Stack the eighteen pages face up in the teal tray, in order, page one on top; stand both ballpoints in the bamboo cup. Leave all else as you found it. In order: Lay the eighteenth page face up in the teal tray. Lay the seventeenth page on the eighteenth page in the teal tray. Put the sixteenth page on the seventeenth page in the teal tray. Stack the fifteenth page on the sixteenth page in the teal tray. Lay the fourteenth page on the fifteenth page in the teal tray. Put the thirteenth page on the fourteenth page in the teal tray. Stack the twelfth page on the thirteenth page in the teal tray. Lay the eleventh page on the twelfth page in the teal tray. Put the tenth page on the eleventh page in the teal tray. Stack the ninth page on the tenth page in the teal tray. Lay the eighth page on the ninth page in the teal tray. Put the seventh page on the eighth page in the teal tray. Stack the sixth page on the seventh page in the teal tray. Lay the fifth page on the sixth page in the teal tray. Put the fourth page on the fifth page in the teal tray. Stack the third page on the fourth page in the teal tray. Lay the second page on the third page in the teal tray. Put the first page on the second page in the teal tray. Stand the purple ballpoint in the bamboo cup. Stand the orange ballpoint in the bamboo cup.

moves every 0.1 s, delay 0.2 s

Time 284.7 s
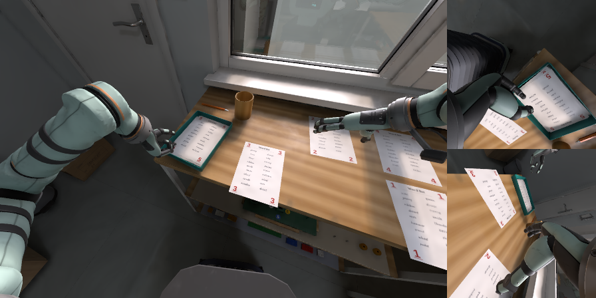C553 R578582318514593535407500536081t513480599i518598599m503598600e631549234 L459584320541553574507417556010t513477604i513445605m505463562e387573273 E506536

L500488500e502493504
L500494500
hold
hold
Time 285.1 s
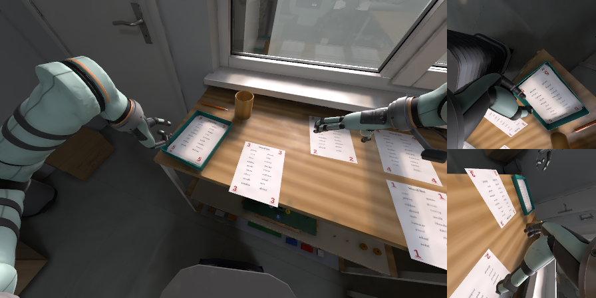C553 R578582318514593535407500536081t513480599i518598599m503598600e631549234 L459576320541553574507417556010t513477604i513445605m505463562e386565276 E506536

hold
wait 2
B502494494
B505484485
B508472475
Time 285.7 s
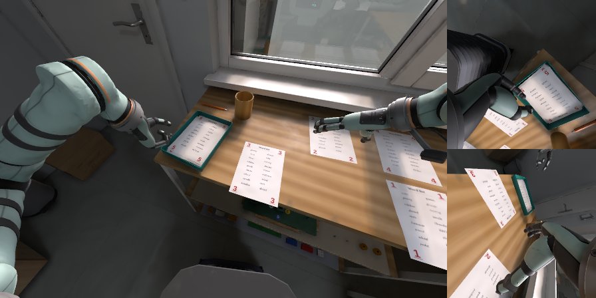C553 R578582318514593535407500536081t513480599i518598599m503598600e631549234 L460576320541553574506417556010t513477604i513445605m505463562e386565276 E506536

B511462465
B514453457
B515446451
B516441447
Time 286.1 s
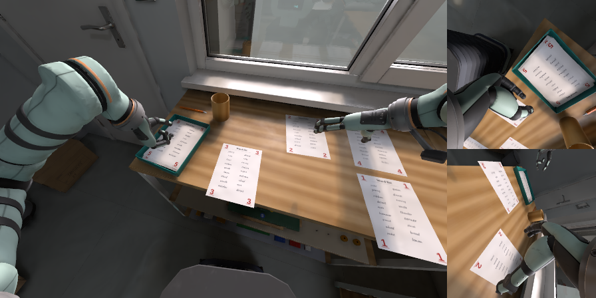C553 R578582318514593535407500537081t513480599i518598599m503598600e628549235 L460576320541553574506417556010t513477604i513445605m505463562e384565274 E506536

B516439444
B516439444
B516441446
B515446450
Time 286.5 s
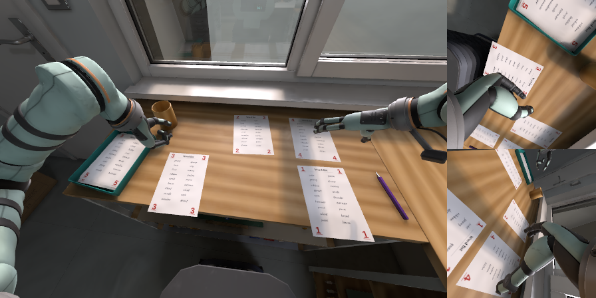C553 R578582317514593535407500536081t513480599i518598599m503598600e626548235 L459576320541553574506417556010t513477604i513445605m505463562e381565272 E506536

B513453456
B511462464
B508471474
B505482484
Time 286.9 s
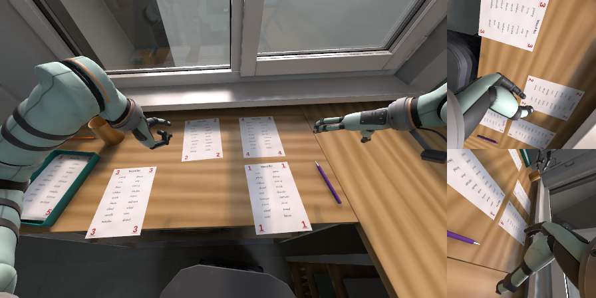C553 R577582317513593535407500536081t513480599i518598599m503598600e627548234 L459576320541553574507417556010t513477604i513445605m505463562e382565273 E506536

hold
hold
hold
hold
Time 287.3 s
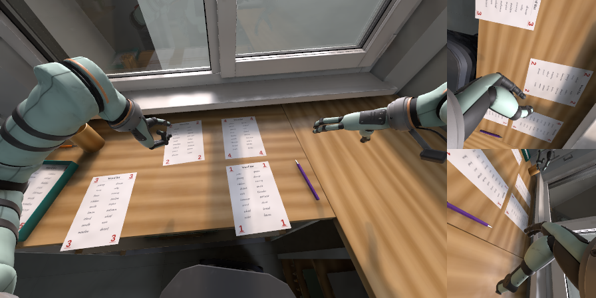C553 R577582317513593535407500536081t513480599i518598599m503598600e630548234 L459576320541553574507417556010t513477604i513445605m505463562e385565275 E506536

R503500499
hold
hold
hold
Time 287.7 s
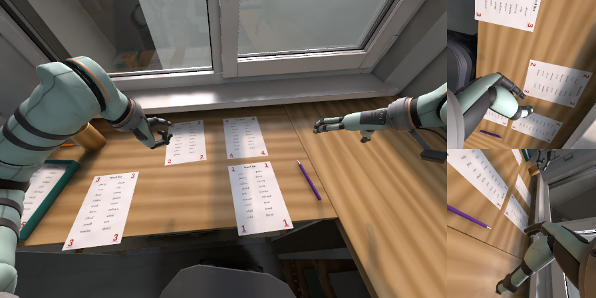C553 R578582317514593535407500536081t513480599i518598599m503598600e631549234 L459576320541553574507417556010t513477604i513445605m505463562e386565276 E506536

hold
hold
R480503505495496501500t500498498i500503498m500503498 L520505496499496502500t500503500i500497500
R460507510489491502500 L541511493497491504500t500505500i500495500
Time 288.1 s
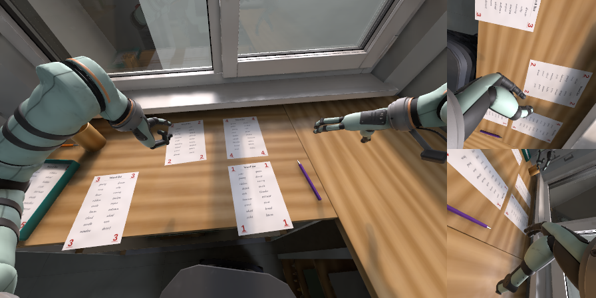C553 R578582317514593535407500536081t513480599i518598599m503598600e631549233 L460576320541553574506417556010t513477604i513445605m505463562e387565276 E506536

R454509513487489502500i500502499 L548513493497489505500t500504500
R453509513488489502500 L548512492497490505500e548494534
R453507511488490502500 L547511491497490504500e552496530
R453507510488490502500 L547511491497490504500e553494525
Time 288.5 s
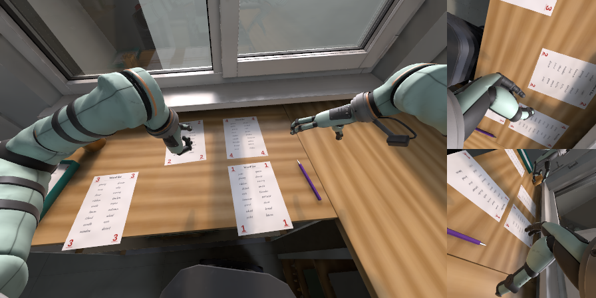C553 R561586322508598521403503524081t513479597i518601597m503601598e624555249 L476582318527558577504420560016t513481604i513440605m505463562e398561287 E506536

R453508511488490502500 L548512491497490504500e555494520
R453509512488490502500 L548513491497490504500e557495515
R454510512488490503500 L547513492497490504500e556497510
R456511511489491503500 L545513493497490504500e554500505
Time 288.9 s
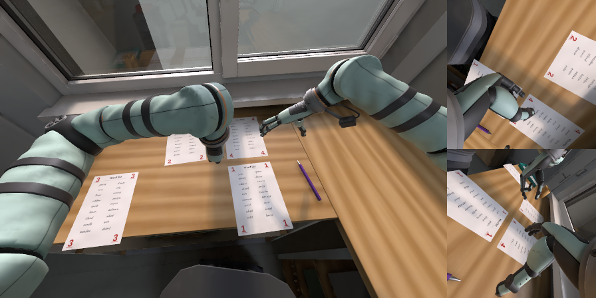C553 R540591327503600502400503508081t513479597i518600598m503601598e609559268 L496588315511563577500423564017t513481604i513440605m505463562e422558298 E506536

R463515508492493502500 L537516496498492503500
R472520505494495501500 L528519501499494502500
R482523503497497501500 L516521506499497500500
R489524500 L506522509499499499500
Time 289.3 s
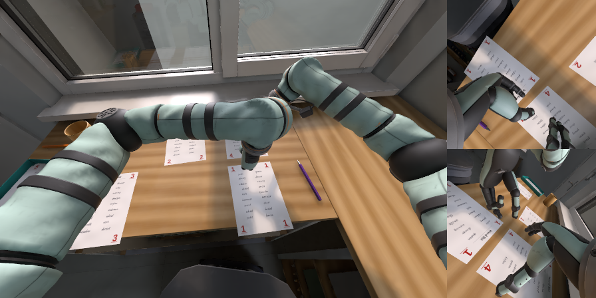C553 R523597331501599486400500494081t513479597i518600598m503601598e589562281 L514595313496566575496425566017t513481604i513440605m505463562e445557301 E506536

R494518499 L501516507
R497509499 L500507503
L499501501
hold
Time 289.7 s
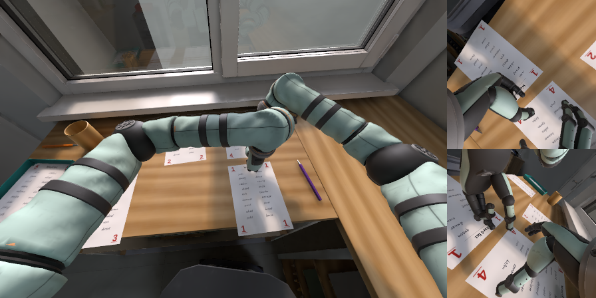C553 R518606331500599484400499492081t513479597i518600598m503601598e582567282 L517604316494567574495426567017t513481604i513440605m505463562e450564299 E506536

hold
L500499499
R500500499
R500508499
R500515500
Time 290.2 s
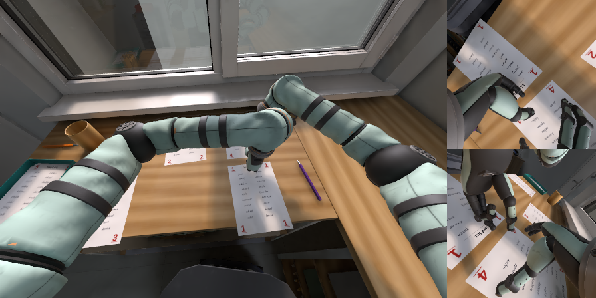C553 R518607331500599485400499493081t513479597i518600598m503601598e582568282 L517604317495567574495426567017t513481604i513440605m505463562e449565299 E506536

R499512500500499500500
R500507499
R500503498
Rt500501501i500498501m500498502
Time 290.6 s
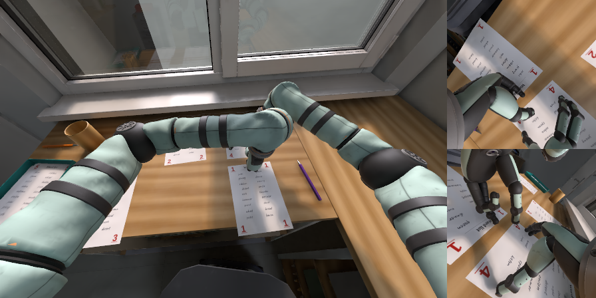C553 R518612332500599484400499492081t513479597i518600598m503601598e581570282 L517604317495567574495426567017t513481604i513440605m505463562e449565299 E506536

R499500499t500502501i500497501m500499500
R498500499t500506503i500495502m500498501
R497500498t500509504i500494503m500496501
R497499498
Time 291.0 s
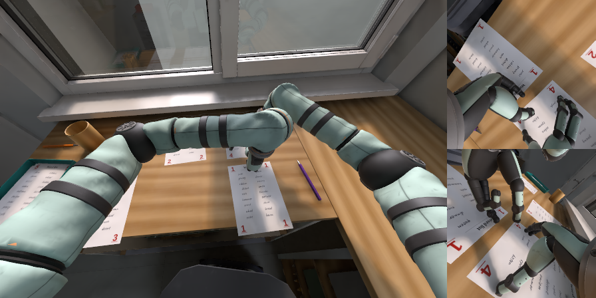C553 R518613332499599484400498492081t513479597i518598598m503601598e580571282 L517604317495567574495426567017t513481604i513440605m505463562e449565299 E506536

R497499498
Rt500507503i500498501m500498501
R498500499i500498500
Rt499506503i500498501m500498502
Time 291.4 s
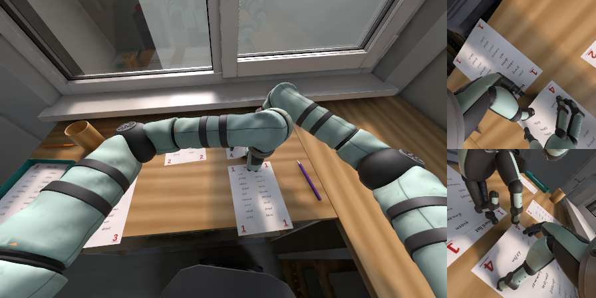C553 R517613332500599485400499492081t513484600i518593601m503599599e580571282 L517604317495567574495426567017t513481604i513440605m505463562e449565299 E506536

Rt499506502i500498501
Rt499506502i500498501m500498502
Rm500497502
Rt499504501 L498501506
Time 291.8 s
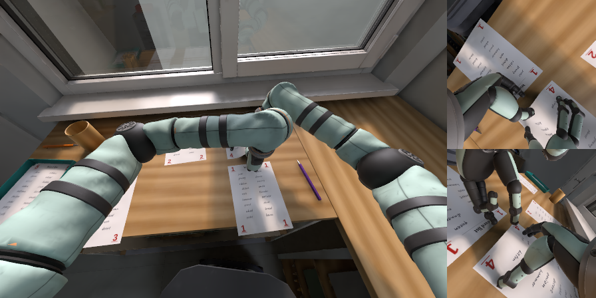C553 R517612332500599485400499492081t514486601i518591602m503598600e580571283 L517604317495567574495426567017t513481604i513440605m505463562e449565299 E506536

Rt499503501 L497505515
Rt499502500 L497504518
Rt499501500i500501500 L498501516t500499500i500502500
Rm500498501 L499500512t500495500i500506500
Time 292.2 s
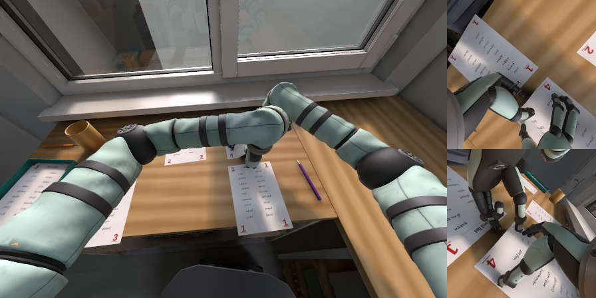C553 R517612332500599485400499492081t514487601i518590602m504597600e580571283 L516606321495567574495426567017t513481604i513440605m505463562e449566299 E506536

L499500509
L499500505t500495500i500506500
Rt499500500 Lt500496500i500506500
R500495498t499499500i500501500m500499501 L499499498t500497500i501506500
